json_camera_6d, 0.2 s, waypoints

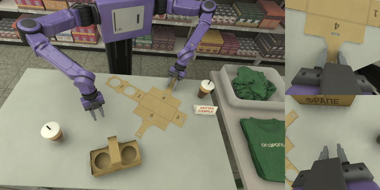R -221 104 773, 11 80 60, -86 37 -34, 30. L 182 -56 978, -29 81 51, -84 -47 27, 35. Base. Camera 767, 7 -58 -81
{"right": {"position": [-0.221, 0.104, 0.773], "rotation": [0.495, 0.478, -0.726, -0.863, 0.371, -0.343], "gripper": 0.030}, "left": {"position": [0.182, -0.056, 0.978], "rotation": [-0.459, 0.352, -0.815, -0.840, -0.470, 0.270], "gripper": 0.035}, "base": [0.000, 0.000, 0.000]}

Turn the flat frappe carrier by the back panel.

{"right": {"position": [-0.221, 0.105, 0.773], "rotation": [0.495, 0.479, -0.725, -0.863, 0.371, -0.343], "gripper": 0.030}, "left": {"position": [0.172, -0.047, 0.972], "rotation": [-0.589, 0.266, -0.763, -0.728, -0.584, 0.358], "gripper": 0.031}, "base": [0.000, 0.000, 0.000]}
